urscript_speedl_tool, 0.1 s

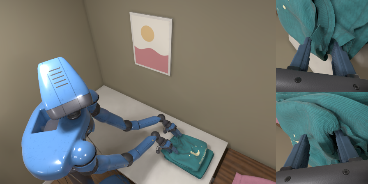R 190 1407 888, 67 69 -25, -57 70 43, 50. L 254 1409 1056, 67 64 -39, -51 77 38, 40. Base. Camera 2286, -5 64 77, 100 8 0

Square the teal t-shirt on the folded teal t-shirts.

speedl(in_tool([0.004, -0.008, 0.009, 0.00, 0.00, 0.00]), a=5) # right
rq_move(119) # right
speedl(in_tool([0.000, -0.008, 0.006, 0.00, 0.00, 0.00]), a=5) # left
rq_move(146) # left
set_base([0.000, 0.000, 0.00])
